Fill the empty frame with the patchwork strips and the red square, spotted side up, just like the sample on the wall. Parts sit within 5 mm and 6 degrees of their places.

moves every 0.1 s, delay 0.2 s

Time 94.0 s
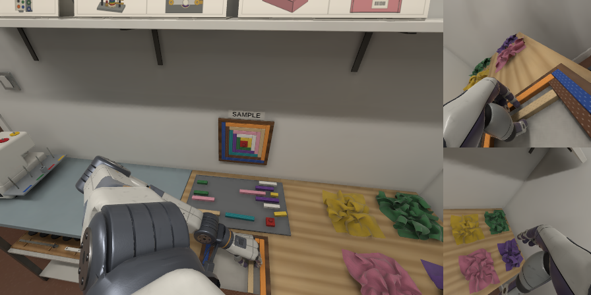C535 R609554309500600500586500551096t515488623i521606624m504606625r487607622l472604602e604534219 L522677328528596496405528515014t515473624i515433625m506455571r490460565l478460558e422588344

L515499498500500498500m500501501
L515500498m500501501
L510500499
L504500499
hold
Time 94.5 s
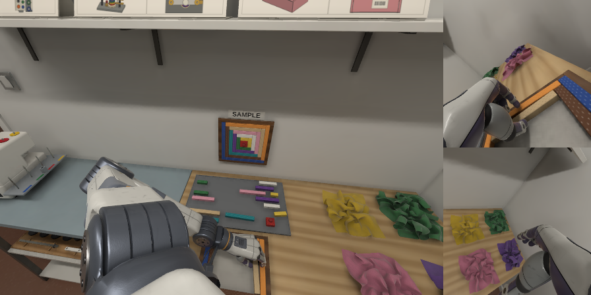C535 R609554309500600500586500551096t515488623i521606624m504606625r487607622l472604602e604534219 L527676327539592494409539514013t515473624i515433625m507456573r490460566l478461559e423591344

hold
hold
L497500501
L493500501
L493497501
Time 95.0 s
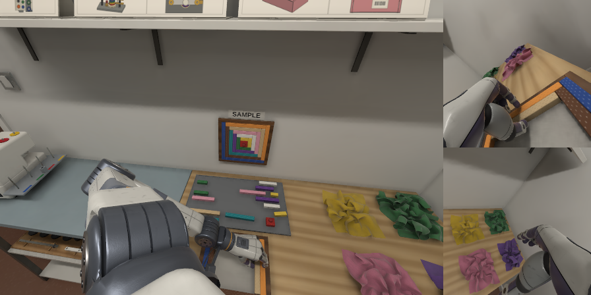C535 R609554309500600500586500551096t515488623i521606624m504606625r487607622l472604602e604534219 L528676327539592494409539514014t515473624i515433625m507456574r490460566l478461559e424592344

L496493500
L499486500
L500483500
L498486504499496501500
L494492508498490502500
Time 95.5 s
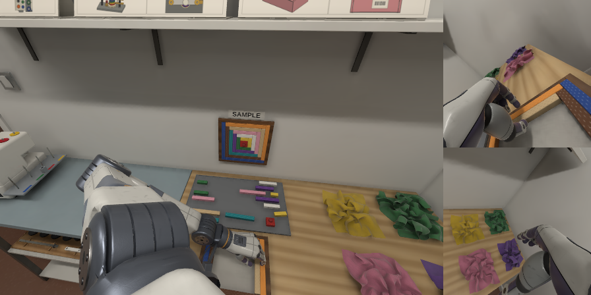C535 R609554309500600500586500551096t515488623i521606624m504606625r487607622l472604602e604534219 L526672327539592494409539514013t515473624i515433625m507456574r490460566l478461559e422589344

L488496512498485503500
L483497518498482504500
L480498522497481504500
L479499525497481504500
L478500527497480504500
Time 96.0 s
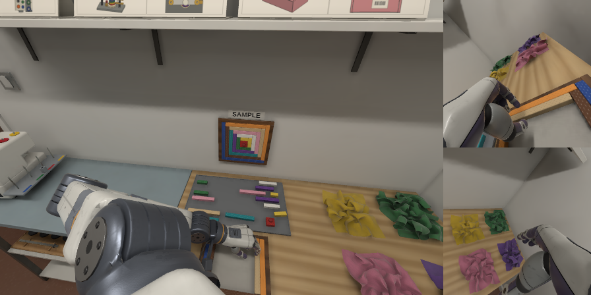C535 R609554309500600500586500551096t515488623i521606624m504606625r487607622l472604602e604534219 L521669334535594499407535492013t515473624i515433625m507456574r490460566l478461559e411592331

L478500527498480504500
L478500526498480504500
L478500526497481504500
L478500526497481504500
L478500527498481504500
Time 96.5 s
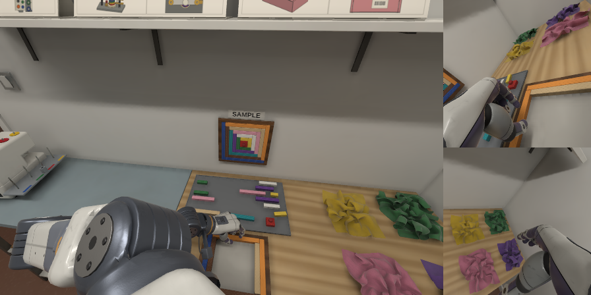C535 R609554309500600500586500551096t515488623i521606624m504606625r487607622l472604602e604534219 L509668348528596505413527458013t515473624i515433625m507456574r490460566l478461559e403600309

L478500527498480504500
L479500527497480504500
L479500526497480504500
L478500526498481505500
L478501527498481505500
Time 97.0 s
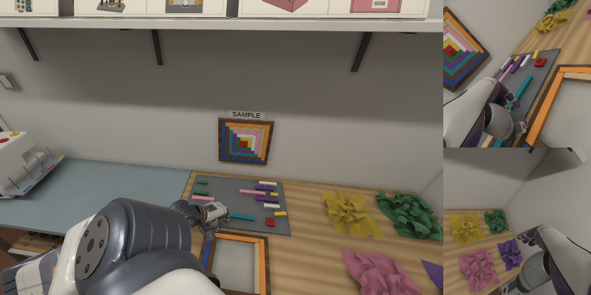C535 R609554309500600500586500551096t515488623i521606624m504606625r487607622l472604602e604534219 L497669362519598508431519430013t515473624i515433625m507456574r490460566l478461559e406610294

L479501527497481504500
L479501527497481504500
L479502527497480504500
L481504525498480504500
L483507521498481505500
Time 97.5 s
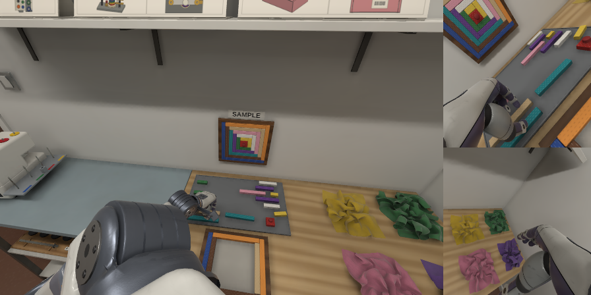C535 R609554309500600500586500551096t515488623i521606624m504606625r487607622l472604602e604534219 L486669376509599507458510410013t515473624i515433625m507456574r490460566l478461559e414619289

L488511516498484504500
L492513510498487503500
L496509505499493502500
hold
L500501500
